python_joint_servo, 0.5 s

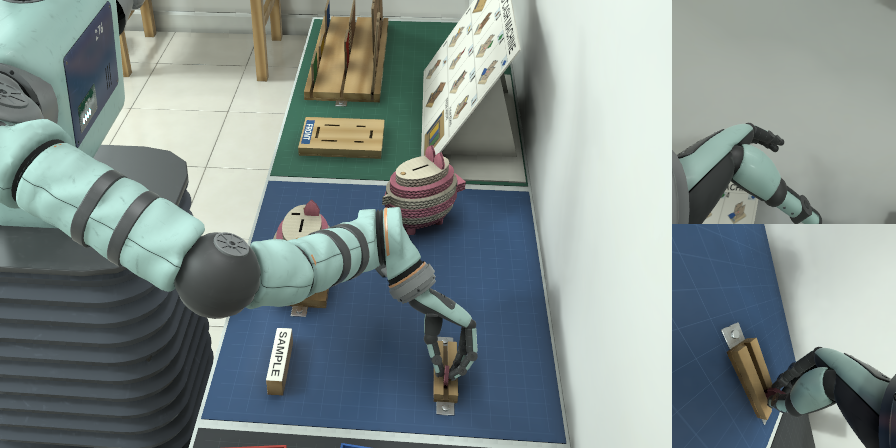R joints 67 35 -80 76 54 -94 89, 587 -202 33, -1 -53 -85, 100 -1 0, 4, tips 13 31 105, 18 47 106, 3 47 106. L joints 17 90 23 112 121 -54 78, 459 308 516, 30 -85 -44, -95 -25 -17, 81, tips 13 10 103, 18 -89 104, 3 -89 105. Torso joints 281. Base. Camera 520 -980 877, -8 79 -61, 100 9 -2
right.servo_j([1.175, 0.602, -1.402, 1.330, 0.934, -1.643, 1.558])
right.gripper.move(0.004)
right.move_thumb(0.013, 0.031, 0.105)
right.move_index(0.018, 0.047, 0.106)
right.move_middle(0.003, 0.047, 0.106)
left.servo_j([0.300, 1.566, 0.400, 1.954, 2.117, -0.938, 1.354])
left.gripper.move(0.081)
left.move_thumb(0.013, 0.010, 0.103)
left.move_index(0.018, -0.089, 0.104)
left.move_middle(0.003, -0.089, 0.105)
torso.move(0.281)
base.move(0.000, 0.000, 0.000)

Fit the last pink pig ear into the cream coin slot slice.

right.servo_j([1.184, 0.621, -1.387, 1.364, 0.956, -1.674, 1.561])
right.gripper.move(0.000)
right.move_thumb(0.013, 0.038, 0.103)
right.move_index(0.018, 0.045, 0.104)
right.move_middle(0.003, 0.044, 0.105)
